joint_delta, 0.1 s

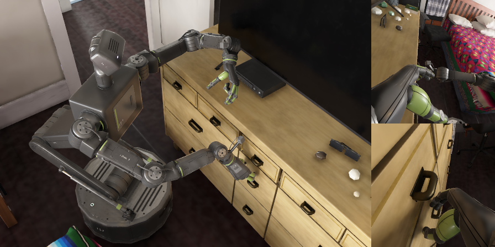R joints 66 1 -75 59 -144 57 -66, 637 110 171, 15 66 -74, 81 -51 -29, 48, tips 15 15 124, 23 78 125, 6 78 125, -10 40 66, -21 39 60. L joints 88 66 -63 97 126 -73 36, 441 202 478, -39 -69 -61, -92 35 18, 90, tips 15 6 125, 24 -99 126, 7 -100 125, -10 -40 66, -22 -40 59. Torso joints 135. Camera 857 -989 1650, -29 61 -73, 91 42 -2

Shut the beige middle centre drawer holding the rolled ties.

R503486500481505486490499t500500500i502499500m500500500r500500500l500500500 L499500500498501500498501t500500500i500500500m500500501r500500499l501500500
